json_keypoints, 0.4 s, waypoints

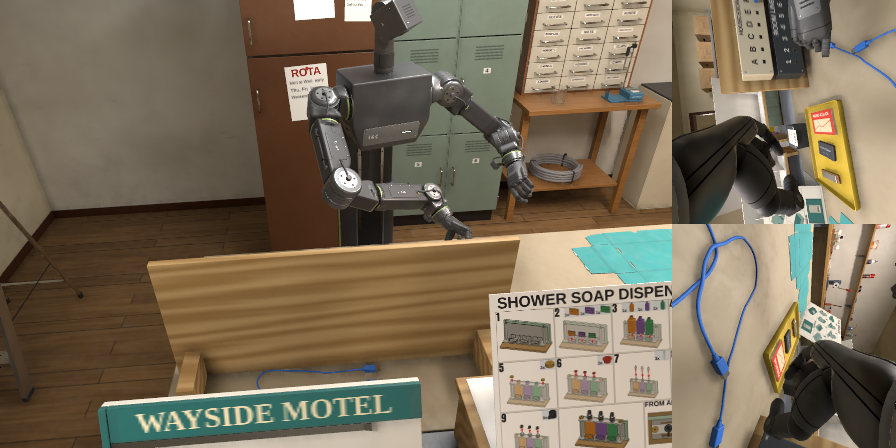R 482 83 109, 68 -29 -68, 39 92 0, 15, tips 14 20 91, 14 59 92, 5 37 63, -8 33 55, -18 33 50. L 470 304 247, 56 47 -68, -64 77 0, 16, tips 14 -20 90, 14 -60 92, 6 -37 62, -8 -34 55, -18 -33 50. Base. Camera 1536 -611 1019, -81 24 -54, 30 95 -4
{"right": {"points": [400.7, 117.1, 191.1, 474.8, 66.5, 109.5, 488.5, 99.2, 109.4], "thumb": [14.4, 19.9, 90.6], "index": [14.3, 59.1, 91.5], "middle": [5.5, 36.8, 62.6], "ring": [-8.1, 33.5, 55.2], "little": [-18.2, 32.8, 50.0]}, "left": {"points": [402.8, 248.3, 328.9, 458.9, 317.9, 246.9, 481.8, 290.4, 247.0], "thumb": [14.2, -19.6, 90.5], "index": [14.3, -59.6, 91.9], "middle": [5.6, -36.5, 62.3], "ring": [-8.1, -34.2, 55.1], "little": [-18.1, -32.5, 49.8]}, "base": [0.0, 0.0, 0.000]}

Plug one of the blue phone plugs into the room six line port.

{"right": {"points": [400.8, 115.5, 191.2, 475.0, 65.1, 109.5, 488.7, 97.8, 109.4], "thumb": [14.4, 19.7, 90.6], "middle": [4.7, 36.7, 62.5], "ring": [-8.2, 33.6, 55.1], "little": [-18.0, 32.8, 50.1]}, "left": {"points": [403.0, 246.4, 329.1, 459.1, 316.3, 247.3, 481.8, 289.1, 247.4], "thumb": [14.2, -19.5, 90.5], "ring": [-8.1, -34.3, 55.1], "little": [-17.9, -32.3, 49.8]}, "base": [-0.1, 12.8, 0.019]}
